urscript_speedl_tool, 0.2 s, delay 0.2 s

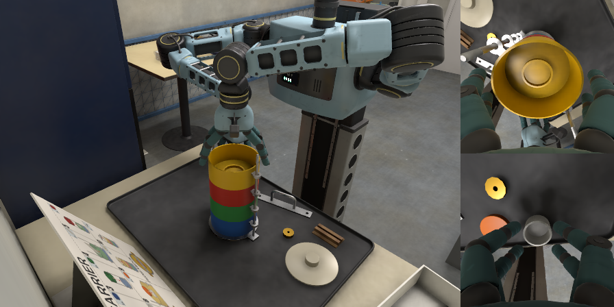R 15 575 850, 0 100 0, -62 0 78, 40, tips 19 -28 131, 19 28 131, -19 29 131, -19 -28 131. L 8 414 621, 0 100 1, -100 0 1, 112, tips 18 72 128, 19 -72 128, -19 -72 128, -19 72 128. Base. Camera 629, 0 55 84, 100 0 0

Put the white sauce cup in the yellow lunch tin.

speedl(in_tool([0.000, 0.000, 0.000, 0.00, 0.00, 0.00]), a=5) # right
rq_move(161) # right
set_thumb([0.000, 0.000, 0.000]) # right
set_index([0.000, 0.000, 0.000]) # right
set_middle([0.000, 0.000, 0.000]) # right
set_ring([0.000, 0.000, 0.000]) # right
speedl(in_tool([-0.001, -0.001, -0.095, 0.00, 0.00, 0.00]), a=5) # left
rq_move(0) # left
set_thumb([0.000, 0.000, 0.000]) # left
set_index([0.000, 0.000, 0.000]) # left
set_middle([0.000, 0.000, 0.000]) # left
set_ring([0.000, 0.000, 0.000]) # left
set_base([0.000, 0.000, 0.00])
